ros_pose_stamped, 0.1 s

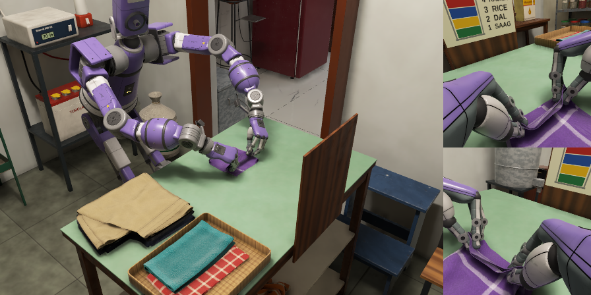R 705 -45 838, -7 47 -88, 94 33 10, 0, tips 16 42 125, 21 54 127, 2 47 126, -12 47 121. L 706 54 838, -7 -47 -88, -94 33 -10, 0, tips 12 -42 125, 22 -51 126, 1 -51 126, -13 -47 122. Base. Camera 1569 -1061 1766, -56 62 -54, 75 66 -2
right_pose: {position: {x: 0.7050, y: -0.0454, z: 0.8379}, orientation: {x: -0.550, y: -0.798, z: -0.179, w: 0.169}}
right_gripper: {position: 0.0000}
right_thumb: {thumb_x: 0.0164, thumb_y: 0.0416, thumb_z: 0.1249}
right_index: {index_x: 0.0207, index_y: 0.0544, index_z: 0.1266}
right_middle: {middle_x: 0.0023, middle_y: 0.0465, middle_z: 0.1256}
right_ring: {ring_x: -0.0122, ring_y: 0.0467, ring_z: 0.1215}
left_pose: {position: {x: 0.7057, y: 0.0545, z: 0.8384}, orientation: {x: 0.551, y: -0.798, z: 0.180, w: 0.166}}
left_gripper: {position: 0.0000}
left_thumb: {thumb_x: 0.0119, thumb_y: -0.0421, thumb_z: 0.1247}
left_index: {index_x: 0.0223, index_y: -0.0507, index_z: 0.1258}
left_middle: {middle_x: 0.0011, middle_y: -0.0514, middle_z: 0.1262}
left_ring: {ring_x: -0.0126, ring_y: -0.0470, ring_z: 0.1220}
base: {forward: 0.0000, left: 0.0000, turn_left: 0.000}

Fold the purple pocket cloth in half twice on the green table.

right_pose: {position: {x: 0.7087, y: -0.0457, z: 0.8334}, orientation: {x: -0.557, y: -0.790, z: -0.154, w: 0.203}}
right_thumb: {thumb_x: 0.0201, thumb_y: 0.0782, thumb_z: 0.1049}
right_index: {index_x: 0.0192, index_y: 0.0298, index_z: 0.1147}
right_middle: {middle_x: 0.0056, middle_y: 0.0356, middle_z: 0.1189}
right_ring: {ring_x: -0.0121, ring_y: 0.0475, ring_z: 0.1214}
left_pose: {position: {x: 0.7099, y: 0.0552, z: 0.8334}, orientation: {x: 0.558, y: -0.790, z: 0.156, w: 0.202}}
left_thumb: {thumb_x: 0.0192, thumb_y: -0.0789, thumb_z: 0.1050}
left_index: {index_x: 0.0180, index_y: -0.0275, index_z: 0.1139}
left_middle: {middle_x: 0.0049, middle_y: -0.0392, middle_z: 0.1197}
